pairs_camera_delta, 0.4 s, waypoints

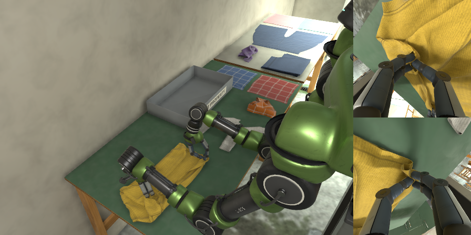R 126 188 1308, 41 85 33, 91 -34 -25, 0, tips 0 -6 145, 12 6 146, -12 6 146. L -113 316 1142, 31 85 42, -27 -35 90, 0, tips 0 8 144, 12 -3 146, -12 -3 146. Base. Camera 1004, -4 -78 -62

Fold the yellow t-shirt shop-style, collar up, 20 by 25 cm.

R: position x=+8 y=+6 z=-2 rotation rx=+3.3 ry=-2.7 rz=+3.2 grip=+1 thumb thumb_x=+0 thumb_y=+30 thumb_z=-19 index index_x=+0 index_y=-24 index_z=-12 middle middle_x=+0 middle_y=-24 middle_z=-13 | L: position x=-2 y=+8 z=+9 rotation rx=+2.4 ry=-2.3 rz=+2.7 thumb thumb_x=+0 thumb_y=-27 thumb_z=-17 index index_x=+0 index_y=+23 index_z=-12 middle middle_x=+0 middle_y=+21 middle_z=-12 | base forward=+0 left=+0 turn_left=+0.0
